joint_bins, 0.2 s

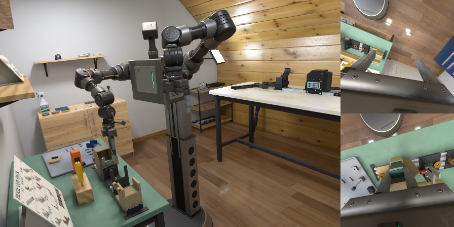R joints 94 -6 -117 97 -63 0 -157, 434 15 1004, 1 0 -100, 18 98 0, 33. L joints -4 123 9 120 -75 30 128, 353 513 1282, 0 0 -100, 0 100 0, 110. Torso joints 900. Base. Camera 995 1217 1527, -62 -73 -27, -74 67 -9

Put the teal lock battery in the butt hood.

121 126 123 122 132 123 124 53 128 128 128 128 128 128 128 255 128 128 128 128
